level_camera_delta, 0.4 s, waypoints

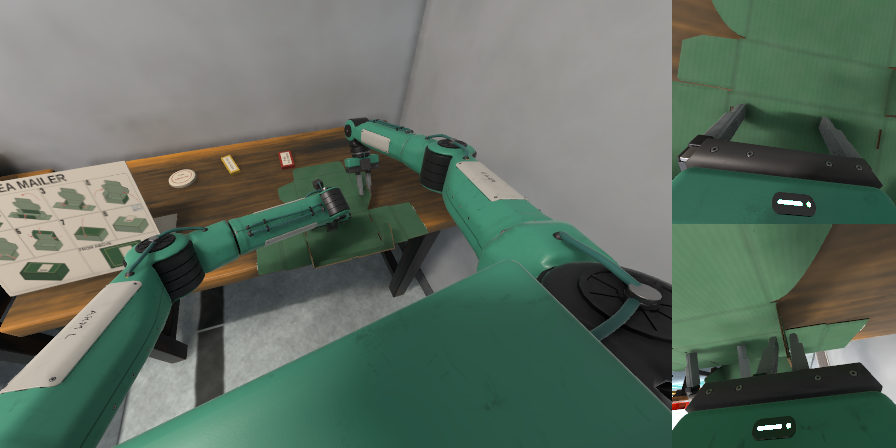R 105 611 626, 15 82 -55, 96 0 27, 18. L -32 647 506, -12 90 42, 96 0 27, 110. Base. Head -24 52. Camera 1445, 0 79 61, 100 0 0

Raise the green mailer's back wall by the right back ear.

R502494494516500505490 L499510499499500499500 B500500500 E501500
